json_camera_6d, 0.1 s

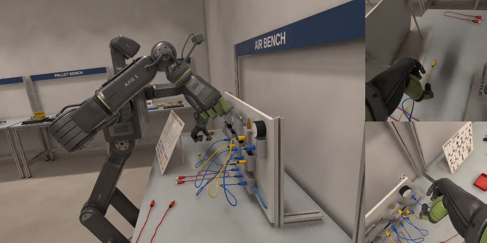R 110 -33 632, 51 50 70, 50 48 -72, 14, tips 17 27 106, 17 67 108, 6 44 74, -10 40 66, -21 39 60. L 126 115 1227, 46 83 33, 71 -11 -70, 18, tips 17 -24 106, 17 -70 108, 7 -44 75, -10 -40 66, -21 -39 59. Base. Camera 554, -11 -96 -25
{"right": {"position": [0.110, -0.033, 0.632], "rotation": [0.698, -0.716, 0.002, 0.499, 0.485, -0.718], "gripper": 0.014, "thumb": [0.017, 0.027, 0.106], "index": [0.017, 0.067, 0.108], "middle": [0.006, 0.044, 0.074], "ring": [-0.010, 0.040, 0.066], "little": [-0.021, 0.039, 0.060]}, "left": {"position": [0.126, 0.115, 1.227], "rotation": [0.537, -0.553, 0.637, 0.710, -0.112, -0.696], "gripper": 0.018, "thumb": [0.017, -0.024, 0.106], "index": [0.017, -0.070, 0.108], "middle": [0.007, -0.044, 0.075], "ring": [-0.010, -0.040, 0.066], "little": [-0.021, -0.039, 0.059]}, "base": [0.000, 0.000, 0.000]}

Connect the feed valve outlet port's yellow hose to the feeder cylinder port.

{"right": {"position": [0.111, -0.032, 0.632], "rotation": [0.698, -0.716, 0.002, 0.499, 0.485, -0.718], "gripper": 0.014, "thumb": [0.017, 0.026, 0.106], "index": [0.017, 0.067, 0.107], "middle": [0.006, 0.044, 0.074], "ring": [-0.010, 0.040, 0.067], "little": [-0.021, 0.039, 0.060]}, "left": {"position": [0.117, 0.140, 1.272], "rotation": [0.437, -0.565, 0.700, 0.829, -0.050, -0.557], "gripper": 0.019, "thumb": [0.017, -0.024, 0.106], "index": [0.017, -0.070, 0.108], "middle": [0.007, -0.044, 0.075], "ring": [-0.010, -0.040, 0.066], "little": [-0.021, -0.039, 0.059]}, "base": [0.000, 0.000, 0.000]}
